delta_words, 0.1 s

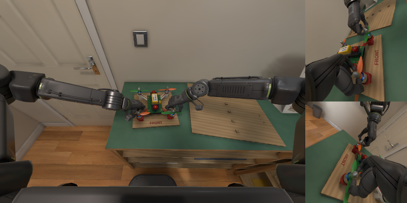R 116 473 327, 1 100 0, -99 1 14, 12, tips 15 22 90, 15 57 92, 6 36 63, -8 34 54, -18 33 49. L -77 475 308, -1 100 -2, -70 -2 -71, 12, tips 14 -22 90, 14 -57 91, 6 -37 62, -8 -34 56, -18 -33 50. Base. Head 0 50. Camera 565, 0 77 64, 100 0 0

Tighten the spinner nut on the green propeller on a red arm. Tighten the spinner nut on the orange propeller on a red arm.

R left 2 up 1 near 2 ccw 29 tipleft 1t500500500i500499500m500500499r500500501l500500500 L left 1 up 2 away 1 tipaway 1 ccw 33 open 1t500500500i500500501m499500501r500500500l501500499 B500500500
